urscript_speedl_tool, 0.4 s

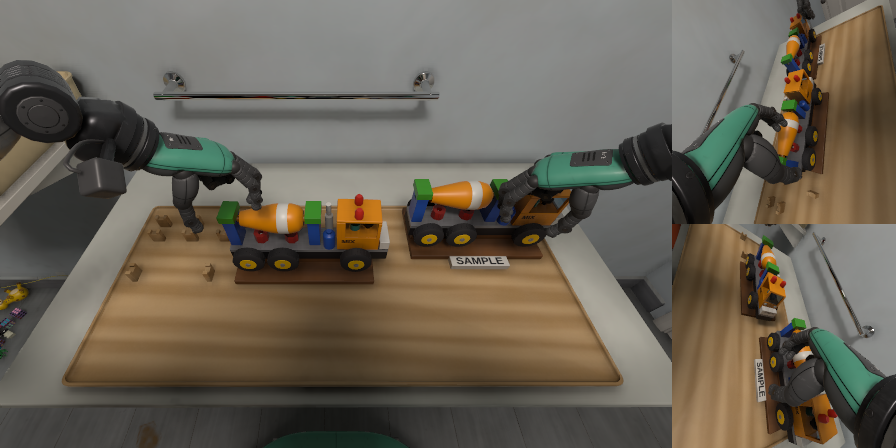R 303 355 304, 1 100 1, -84 0 54, 50, tips 15 14 124, 23 79 125, 6 80 126, -10 40 66, -21 39 60. L -161 325 295, 0 100 0, -81 0 -58, 71, tips 15 -4 125, 24 -90 126, 7 -89 125, -10 -41 65, -22 -40 59. Base. Head 0 43. Camera 1294, 0 77 64, 100 0 0

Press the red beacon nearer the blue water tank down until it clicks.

speedl(in_tool([0.000, 0.000, 0.000, 0.00, 0.00, 0.00]), a=5) # right
rq_move(122) # right
set_thumb([0.000, 0.000, 0.000]) # right
set_index([0.000, 0.000, 0.000]) # right
set_middle([0.000, 0.000, 0.000]) # right
set_ring([0.000, 0.000, 0.000]) # right
set_little([0.000, 0.000, 0.000]) # right
speedl(in_tool([-0.024, 0.068, -0.002, 0.02, 0.00, -0.09]), a=5) # left
rq_move(67) # left
set_thumb([0.000, 0.000, 0.000]) # left
set_index([0.000, 0.000, 0.000]) # left
set_middle([0.000, 0.000, 0.000]) # left
set_ring([0.000, 0.003, 0.002]) # left
set_little([0.000, 0.000, 0.000]) # left
set_base([0.000, 0.000, 0.000])
set_head([0.00, 0.00])
